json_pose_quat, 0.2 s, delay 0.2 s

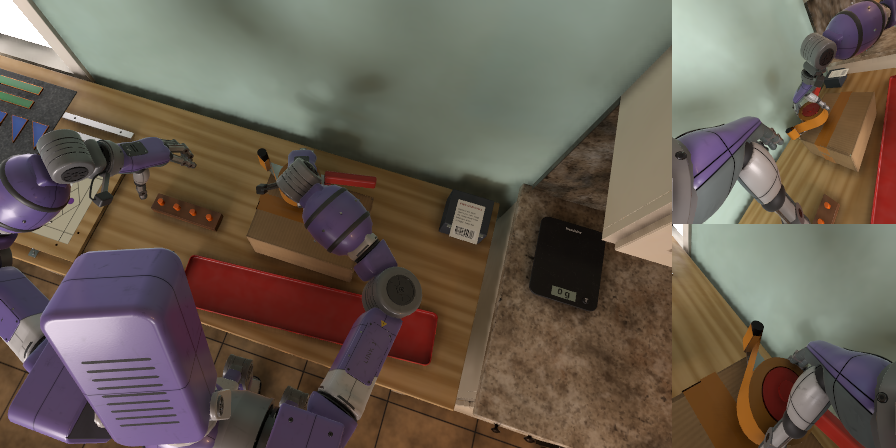R 589 24 211, -4 -3 -100, 94 33 -5, 96, tips 15 -15 122, 22 108 123, 5 103 126, -11 98 122. L 441 256 369, 0 0 -100, -85 53 0, 96, tips 15 12 123, 21 -106 124, 4 -106 125, -12 -107 122. Base. Camera 159 -204 1219, 33 10 -94, 31 -95 1
{"right": {"position": [0.589, 0.024, 0.211], "rotation": [0.007, -0.576, -0.817, 0.026], "gripper": 0.096, "thumb": [0.015, -0.015, 0.122], "index": [0.022, 0.108, 0.123], "middle": [0.005, 0.103, 0.126], "ring": [-0.011, 0.098, 0.122]}, "left": {"position": [0.441, 0.256, 0.369], "rotation": [0.001, -0.484, 0.875, -0.002], "gripper": 0.096, "thumb": [0.015, 0.012, 0.123], "index": [0.021, -0.106, 0.124], "middle": [0.004, -0.106, 0.125], "ring": [-0.012, -0.107, 0.122]}, "base": [0.000, 0.000, 0.000]}

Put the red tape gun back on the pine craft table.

{"right": {"position": [0.589, 0.025, 0.212], "rotation": [0.006, -0.576, -0.817, 0.027], "gripper": 0.090, "thumb": [0.012, 0.023, 0.124], "index": [0.019, 0.072, 0.128], "middle": [0.006, 0.079, 0.126], "ring": [-0.011, 0.094, 0.123]}, "left": {"position": [0.440, 0.257, 0.369], "thumb": [0.015, 0.013, 0.123], "middle": [0.004, -0.107, 0.125], "ring": [-0.013, -0.107, 0.122]}, "base": [0.000, 0.041, 0.000]}
